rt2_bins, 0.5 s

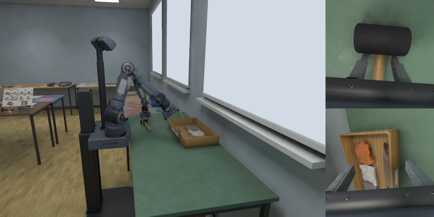R 526 -183 214, 58 0 -81, -81 -1 -58, 100. L 341 386 23, 0 0 -100, 99 11 0, 44. Base. Camera 140 -1586 688, 19 95 -25, 98 -19 0

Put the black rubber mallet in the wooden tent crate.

0 128 128 128 128 128 128 23 128 128 127 128 128 128 245 128 128 128
